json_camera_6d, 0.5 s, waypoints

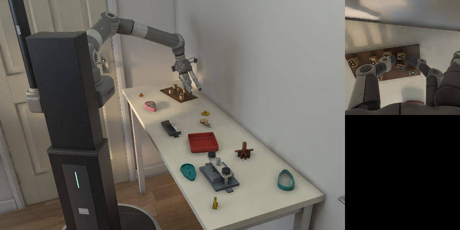R 88 -171 1940, 23 87 43, 35 34 -87, 34, tips 0 -30 176, 30 125 157, 0 27 178, -30 125 157. Base. Camera 749, -5 -90 -43
{"arm": {"position": [0.088, -0.171, 1.940], "rotation": [0.907, -0.353, 0.230, 0.353, 0.337, -0.873], "gripper": 0.034, "thumb": [0.000, -0.030, 0.176], "index": [0.030, 0.125, 0.157], "middle": [0.000, 0.027, 0.178], "ring": [-0.030, 0.125, 0.157]}, "base": [0.000, 0.000, 0.000]}

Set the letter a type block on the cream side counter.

{"arm": {"position": [0.054, -0.173, 1.943], "rotation": [0.972, -0.190, -0.136, -0.055, 0.380, -0.923], "gripper": 0.026, "thumb": [0.000, -0.025, 0.174], "index": [0.030, 0.122, 0.159], "middle": [0.000, 0.020, 0.176], "ring": [-0.030, 0.122, 0.159]}, "base": [0.000, 0.000, 0.000]}
